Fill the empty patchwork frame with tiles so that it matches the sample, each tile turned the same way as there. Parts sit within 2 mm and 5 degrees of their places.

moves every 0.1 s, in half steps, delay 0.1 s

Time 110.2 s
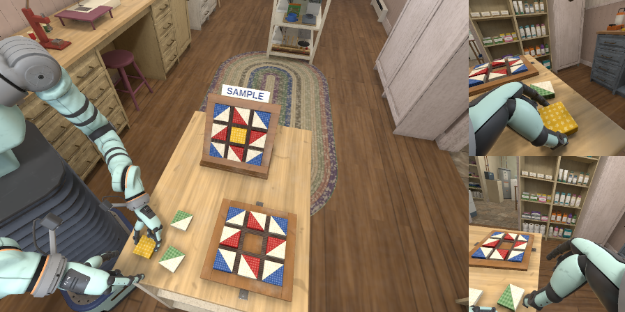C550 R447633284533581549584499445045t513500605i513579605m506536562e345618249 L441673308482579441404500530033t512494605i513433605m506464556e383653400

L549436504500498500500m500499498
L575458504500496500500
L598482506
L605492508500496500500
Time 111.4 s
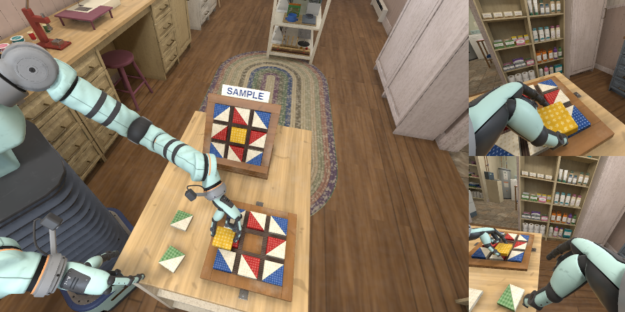C550 R447633284533581549584499445045t513500605i513579605m506536562e345618249 L500661311485578440403500524034t512494605i513433605m506463553e425637388

L579520507500496498500
L546530505
L516536502
L500522500
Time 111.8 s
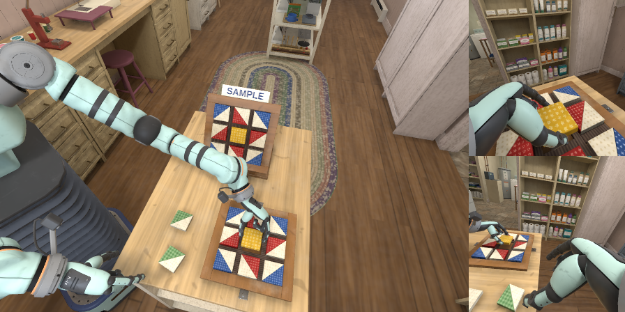C550 R447633284533581549584499445045t513500605i513579605m506536562e345618249 L518666312486578439402500522034t512494605i513433605m506463553e435628378

L496506501502498499500
L496500501
hold
hold
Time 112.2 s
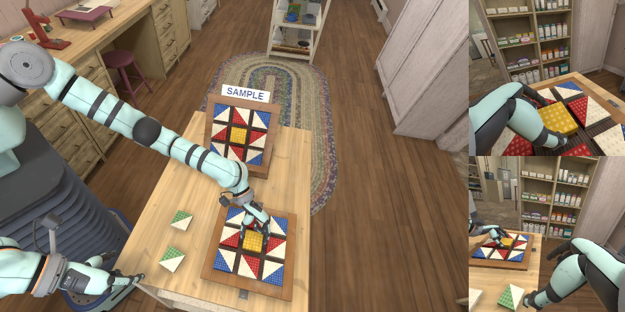C550 R447633284533581549584499445045t513500605i513579605m506536562e345618249 L518669312487579440402500521034t512494605i513433605m506463553e435628377

L496502499
L496508499500498500500
L496508499
L496504499
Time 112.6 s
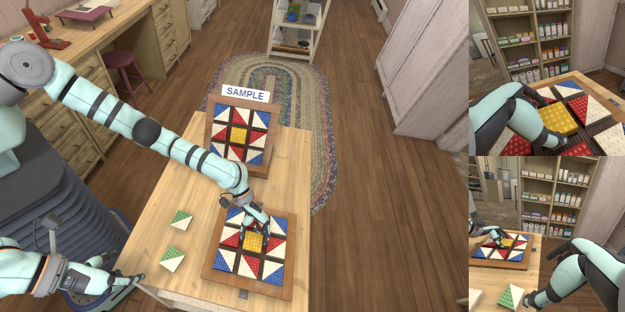C550 R447633284533581549584499445045t513500605i513579605m506536562e345618249 L518671312488579440402500520034t512494605i513433605m506463553e435628376

L500500502
L501498502
L503498503
L503498505
